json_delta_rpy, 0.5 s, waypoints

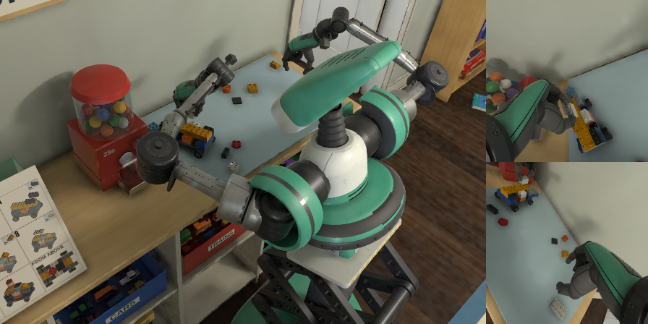R 430 -340 177, -2 -1 -100, 93 38 -2, 28, tips 15 17 124, 15 77 125, 6 43 74, -10 41 66, -21 39 60. L 562 12 136, 2 0 -100, -97 -24 -2, 15, tips 15 -26 124, 15 -67 125, 7 -44 64, -10 -41 57, -22 -41 52. Base. Camera -280 829 1140, 42 -55 -72, -75 -66 6

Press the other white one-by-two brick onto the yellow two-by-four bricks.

{"right": {"position": {"x": 0.1, "y": 0.0, "z": -0.1}, "rotation": {"roll": -0.1, "pitch": 0.0, "yaw": 0.0}, "thumb": {"thumb_x": 0.1, "thumb_y": 0.0, "thumb_z": 0.0}, "index": {"index_x": -0.1, "index_y": -0.1, "index_z": 0.0}, "middle": {"middle_x": -0.1, "middle_y": 0.1, "middle_z": 0.2}, "ring": {"ring_x": 0.0, "ring_y": 0.0, "ring_z": 0.1}, "little": {"little_x": 0.2, "little_y": 0.1, "little_z": 0.0}}, "left": {"position": {"x": -19.8, "y": 33.7, "z": -23.6}, "rotation": {"roll": 0.4, "pitch": 0.9, "yaw": 2.3}, "grip": 0.00, "thumb": {"thumb_x": 0.8, "thumb_y": -17.2, "thumb_z": -4.9}, "index": {"index_x": 2.5, "index_y": 17.2, "index_z": -5.0}, "middle": {"middle_x": 0.0, "middle_y": -1.0, "middle_z": -1.0}, "ring": {"ring_x": -0.9, "ring_y": -2.7, "ring_z": -1.8}, "little": {"little_x": 0.3, "little_y": -0.2, "little_z": -0.4}}, "base": {"forward": -0.1, "left": -0.1, "turn_left": 0.0}}
